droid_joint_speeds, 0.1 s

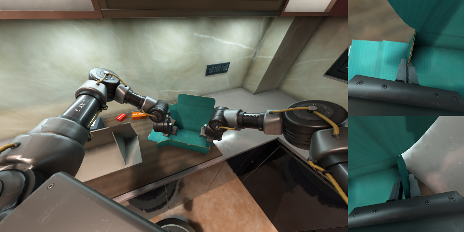R joints 93 -3 -119 80 -56 -22 -12, 621 2 38, 49 4 -87, 9 -100 0, 17. L joints 94 31 -122 111 -52 -39 -17, 576 228 39, 55 0 -84, 0 -100 0, 2. Torso joints 772. Base. Head 22 42. Camera 125 32 615, 69 28 -67, 37 -93 0

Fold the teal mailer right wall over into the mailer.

[-0.01, 0.03, -0.01, 0.03, 0.02, -0.01, 0.00, 0.86, -0.01, -0.02, 0.00, -0.02, 0.00, 0.00, 0.00, 1.00, 0.003, 0.000, 0.000, 0.00, 0.00, 0.00]
